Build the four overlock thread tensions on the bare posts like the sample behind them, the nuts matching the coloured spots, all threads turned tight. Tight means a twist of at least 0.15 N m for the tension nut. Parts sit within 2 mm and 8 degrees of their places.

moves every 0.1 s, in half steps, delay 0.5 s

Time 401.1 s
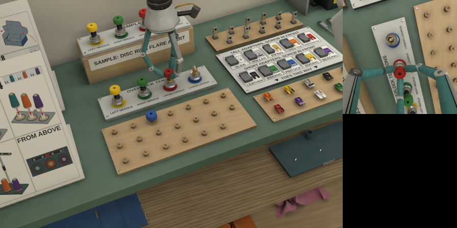C544 R483669461500600500453500412021t500483699i515508699m486509699e553545431

R502496498500586500500t500517494i478490491m517483491
R502496498500586500500t500520493i475488490m520481490
R502496498500582500500t500522492i472487488m522480488
R502496496502558500500i472488488
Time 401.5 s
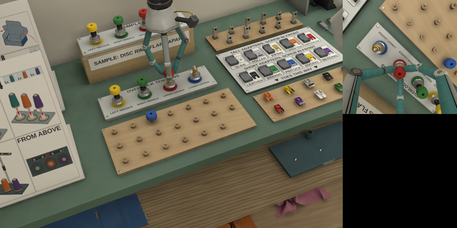C544 R483669461500600500415500447020t500483699i515508699m486509699e550542429

R502496496502532500500i471489488m521479488
Rm520478489
hold
hold
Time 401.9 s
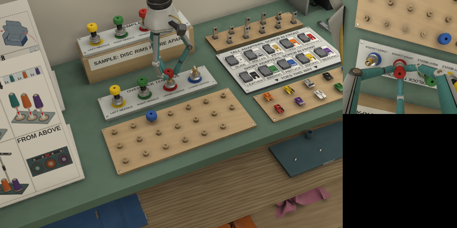C544 R483669461500600500400500495021t500483699i515507699m487509698e545539427

R502496498500500500500i470490488m520477488
hold
Ri470491488m519476488
hold
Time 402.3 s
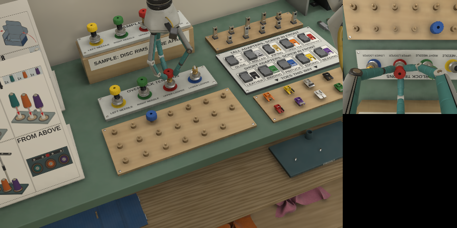C544 R483669461500600500401500515020t500483699i516506699m487510698e543537425

hold
Rt500511496i485495495m510488495
Rt500501500i500499500m501500500
Rt500499500i501500500m499501500
Rt500499500i501501500
Rt500499500i501502500m498500500
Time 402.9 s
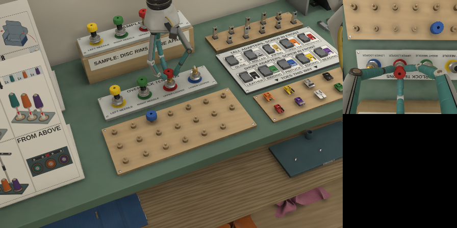C544 R483669461501600500401500514020t500483699i515507699m487509698e543537425

Rt500498500i501502500m498500500
Rt500495500i504504500m495501500
Rm495502500
Rm496501501
Ri501501500
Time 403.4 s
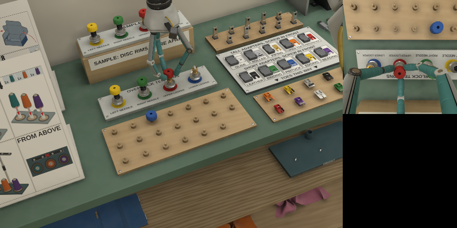C544 R483669461500600500401500515025t500480699i518507699m486511699e543537425

R504494499i500501500
R502490498m499500500
R499478490500486500500
R495462477500462500500
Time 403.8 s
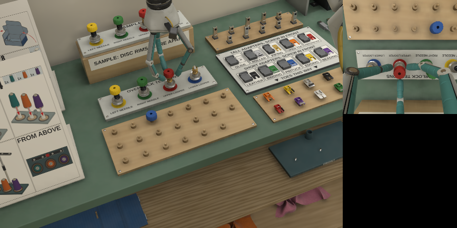C544 R483669461500600500401500515035t500475699i521511699m480512699e543537425

R489460460500432500500
R485476446500406500500
R482496435500388500500
R480510433498380500500
R478512433498378500500
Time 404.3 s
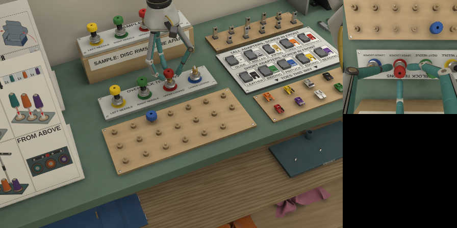C544 R483668461501600500401500513037t500475699i522512699m479512700e543536424

R478514433498376500500e509546527
R479514431500376500500e507548527
R479514431500376502500e503550527
R478518433500380502500
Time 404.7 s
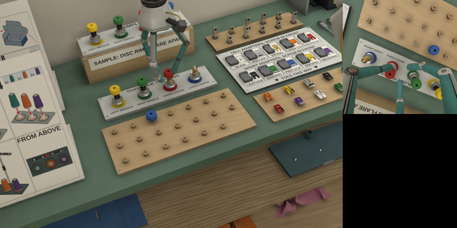C544 R480664453500600501406501465037t500475699i522512699m478513700e546534424

R480522437500388500500
R486520450500412500500
R492512471500448500500
hold
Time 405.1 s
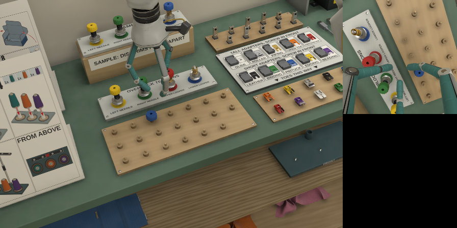C544 R476666441500600500454500411037t500475699i522512699m478513700e548540428

hold
hold
R502498498500500500500
hold
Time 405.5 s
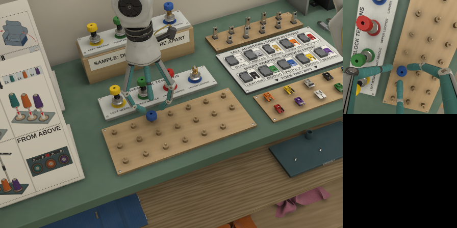C544 R472670431500600500518500402037t500475699i522512699m478513700e547546431

hold
R502502498
R502506498
R502510498
R502510498
R502510498
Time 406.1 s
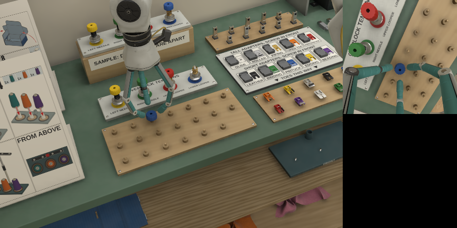C544 R472671429500600500528500404037t500475699i522512699m478513700e546548431

R502512498
R502512498
R502512498
R502510498
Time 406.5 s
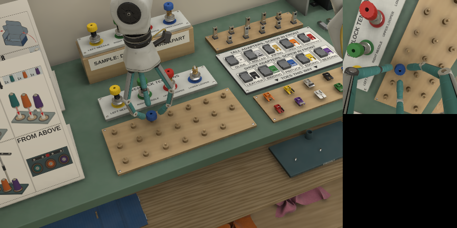C544 R472673429500600500528500404037t500475699i522512699m478513700e546548431

hold
R502502498
hold
hold
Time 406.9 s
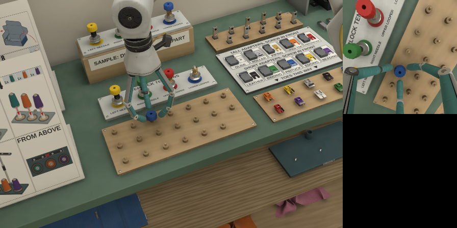C544 R472675429500600500528500404037t500475699i522512699m478513700e545550432

hold
Rt500504500i496498500m504497500
hold
Rt500504500i496498500m504498500
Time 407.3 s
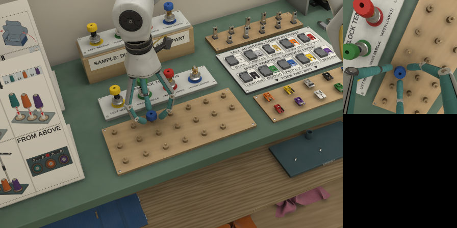C544 R472677429500600500528500404037t500475699i522512699m478513700e545551432

Rt500504500i496498500m505498500
Rt500504500i496498500m505498500
Rt500504500i496498500m505497500
Rt500502499i496498498m504497498
Rt500506497i491495496m509494496
Rt500508497i489494496m511494495
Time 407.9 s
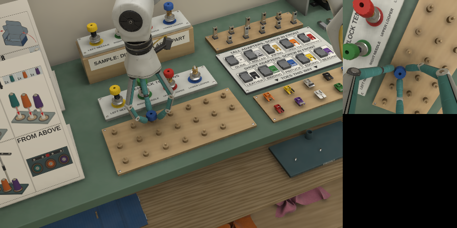C544 R472677429500600500528500404028t500479699i518510699m482510700e545551432

Ri490495497m510494496
R502486498
R502468498
R511456509500480500500
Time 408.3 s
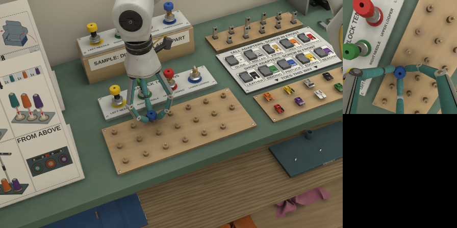C544 R472677429500600500528500404024t500481700i516509700m485509700e545551432

R525456527500448500500
R539466545500416500500
R547476558500396500500
R551484563500386500500
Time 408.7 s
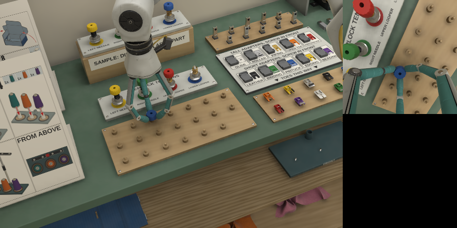C544 R472676429500600500528500404022t500482699i515509699m485509699e545551432

R553488563500382500500
R553488563500382500500
R553488563500382500500
R553488563500382500500
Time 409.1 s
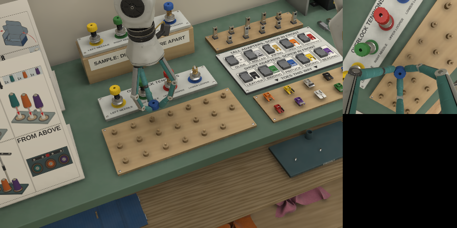C544 R475670433500600500550500414022t500482699i515509699m485509699e550547432

R553488563502382500500
R553488563502382500500
R552488565502380500500
R551492561500384498500e539532509
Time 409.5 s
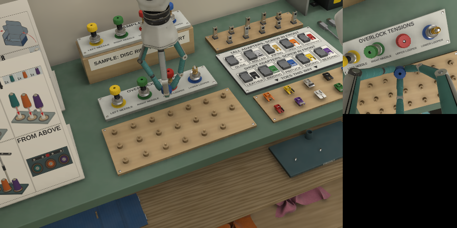C544 R483668444500600500593500464022t500482699i515509699m485509699e559548433

R547494558500390498500
R537496545500414498500
R523496527500448500500
hold
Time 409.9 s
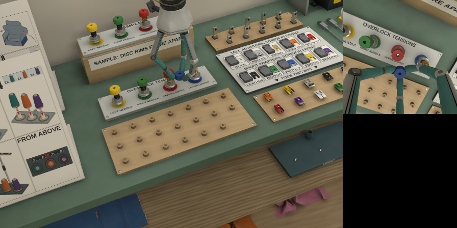C544 R492666456500600500595500532022t500482699i515509699m485509699e568549434

hold
hold
hold
R501498496
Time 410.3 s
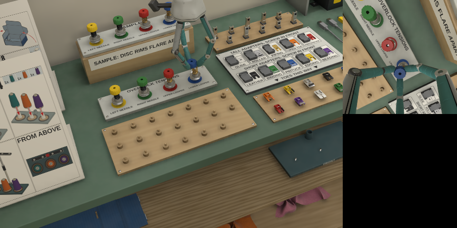C544 R499666466500600500557500582022t500482699i515509699m485509699e575553435

R501502496
R499504496
R501506496
R501506496
R501504496
R500504498
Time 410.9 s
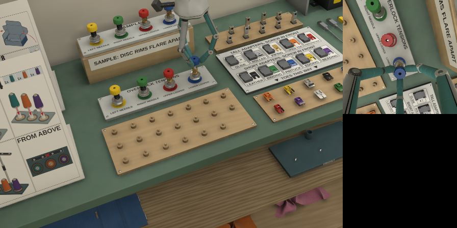C544 R501666468500600500548500587022t500482699i515509699m485509699e576554435

R500502498
R500502498
hold
R500498498500498500500
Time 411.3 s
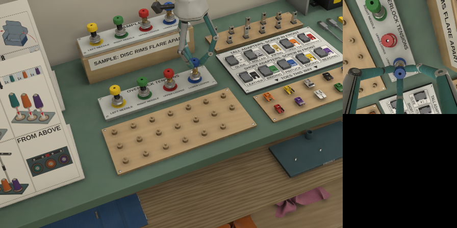C544 R500667467500600500549500587022t500482699i515509699m485509699e575554435

hold
hold
hold
hold
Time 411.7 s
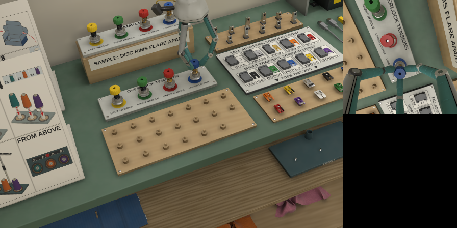C544 R500668467500600500549500587022t500482699i515509699m485509699e575554435

Rt500506499i490493497
hold
hold
R499498496
hold
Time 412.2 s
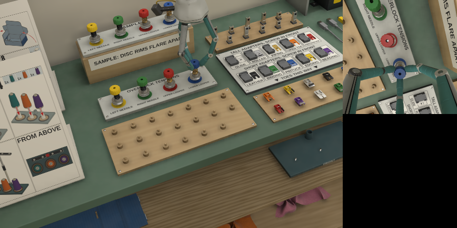C544 R500668467500600500548500588022t500482699i515509699m485509699e575555435

hold
R499496496500546500500t500509497i487492495m514492495
R499496496500592500500t500510497i486492495m515492495
R499496496500626500500m515491495
R498496498502636500500i485491494m514490494
R500496498502638500500e478486497
R500496498502638500500
R500496498500638502500
R500496498500640502500
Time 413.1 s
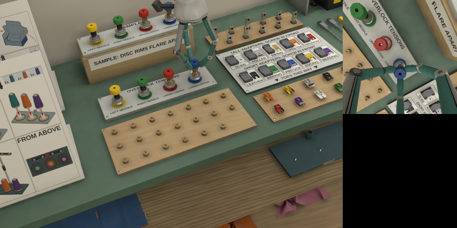C544 R500668467501600500572500569022t500483699i515509699m485510699e574553435

R500496498500640500500i485493494m513489495
R500496500500638500500
R500496500500638500500
R500496498502638500500i483493494
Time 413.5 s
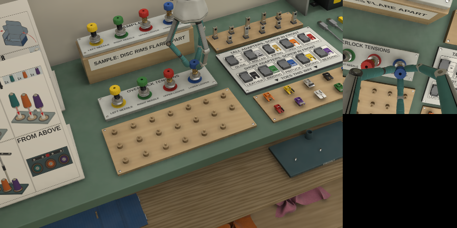C544 R500668467501600500600499495022t500483699i516508699m486510699e571549434

R500496498502640500500
R500498498500638500500
R500498498500638500500
R502496498500638500500
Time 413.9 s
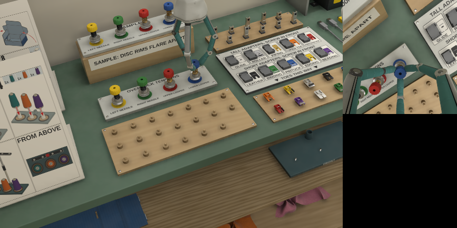C544 R500668467500600499564499424022t500483699i516509699m486509699e566544432

R502496498500638500500e458486485
R501498496500638500500
R502498496500638500500
R502498496500640500500
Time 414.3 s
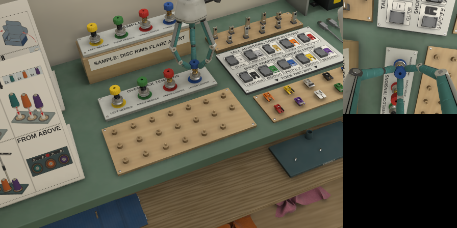C544 R500668467500600500488500401021t500483699i516509699m486509699e560538428

R501498496500638500500
R502498496502630500500i486494495m514491495
R502498496502592500500
R502498496500550500500
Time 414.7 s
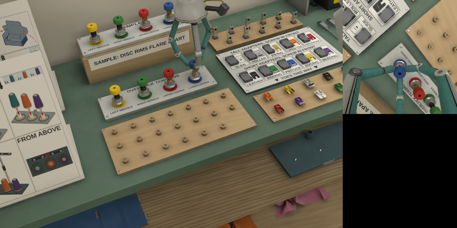C544 R500668467500600500419500441021t500482699i515508699m486508699e552533424

hold
R502498498500504502500
hold
hold
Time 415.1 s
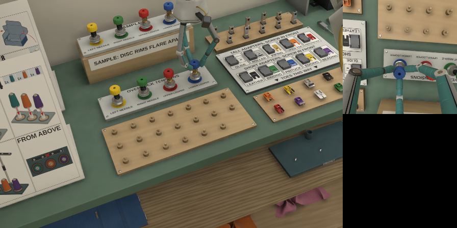C544 R500668467500600500401500516022t500482699i514509699m485508699e543529420

hold
R502498496500534500500
R502498496500570500500i487493495m515492494e472506496
R502498496500596500500
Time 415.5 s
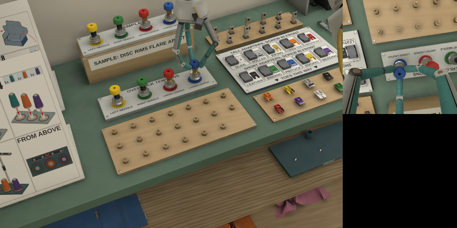C544 R500668467500600500404500529022t500482699i514509699m485508699e540528418

R501498496500596500500
R501498496500570500500
hold
hold
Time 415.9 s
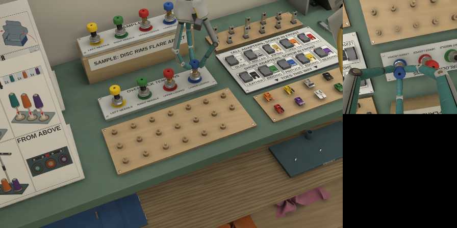C544 R500668467500600500408500538022t500482699i514509699m485508699e540528418

hold
hold
R502496496500496500500t500507498i490494497m511493496
R502496496500484500500t500502499i497498499m504498499
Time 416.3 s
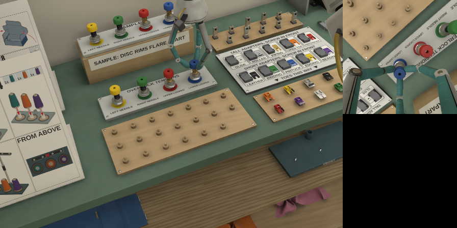C544 R500668467500600500437500578022t500483699i514509699m485509699e534527415

R500498498500444500500t500499500i501500500m499500500
R500498498500400500500t500499500i501500500m499501500
R502498498500370502500t500498500i502500500m500501500
R502496500500356500500t500498500i502501500m500502500
R504496501500354500500e563536544
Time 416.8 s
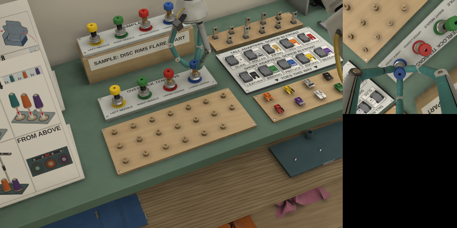C544 R500668467500600500439500579022t500483699i514509699m485509699e533526414

R502496500500352500500i501501500
R502496498500354500500
R502498498500354500500
R502496498500354500500
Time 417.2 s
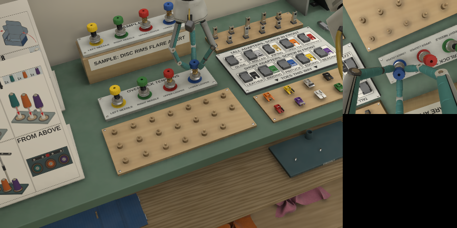C544 R500668467500600500410500543026t500480699i516509699m482510700e539527417

R502498498500354498500i501500500m499500500
R502496500500352500500
R502498498500352500500t500499500
R502498498500352500500i501501500
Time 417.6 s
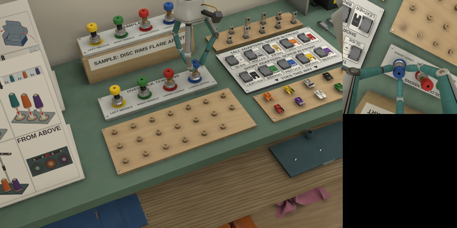C544 R500668467499600500409499459029t500479699i517511699m482511700e550531423

R502496498502354500500
R502496498502354500500
R501498496500354500500
R502498498500352500500
